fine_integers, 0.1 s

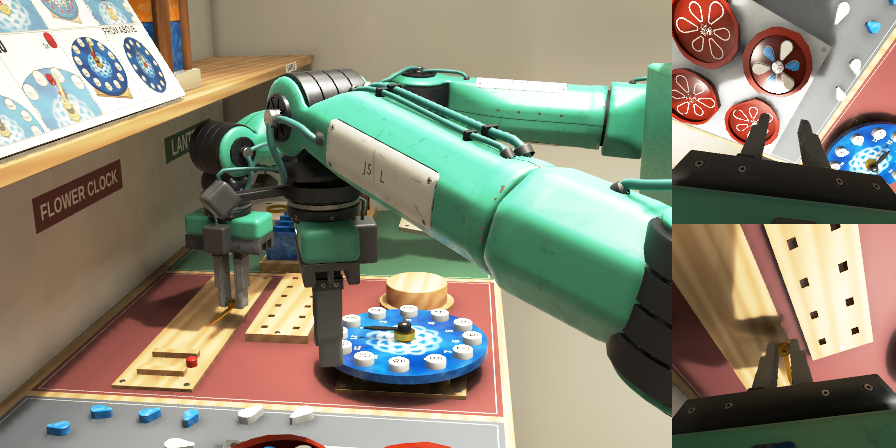R 705 8 44, 0 0 -100, -98 19 0, 15. L 508 351 137, 0 0 -100, 28 -96 0, 36. Base. Camera 381 1021 435, 17 -95 -26, -99 -16 -3
70453,841,4429,19999,-24221,39,1479,50844,35127,13700,-31097,-4361,39,3611,0,0,0

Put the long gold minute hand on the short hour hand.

67442,2146,5011,17902,-25802,32,0,50841,35162,13667,-31096,-4362,35,3611,6,-4,-3
